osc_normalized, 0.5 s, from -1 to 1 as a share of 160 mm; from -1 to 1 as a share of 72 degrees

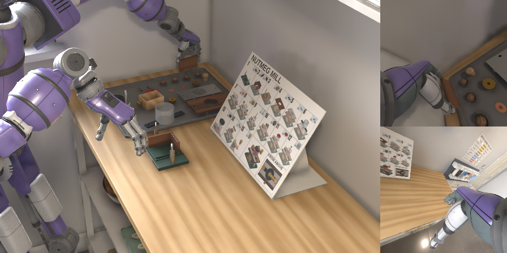R 457 -154 312, 0 0 -100, 100 0 0, 96, tips 15 -12 123, 21 106 124, 4 106 125, -13 107 122. L 268 777 81, -17 12 -98, -58 -82 0, 55, tips 15 0 125, 15 -94 127, 6 -45 63, -10 -42 56. Base. Camera 1050 -1219 1120, -31 79 -54, 93 36 0

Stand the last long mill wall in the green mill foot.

[0.000, 0.000, 0.000, 0.000, 0.000, 0.000, -1.00, 0.000, 0.000, 0.000, 0.000, 0.000, 0.000, 0.000, 0.000, 0.000, 0.000, 0.000, 0.000, 0.252, -0.425, 0.113, -0.032, 0.008, -0.338, 0.18, 0.000, 0.000, 0.000, 0.000, 0.000, 0.000, 0.000, 0.000, 0.000, 0.000, 0.000, 0.000, 0.000, 0.000, 0.000]
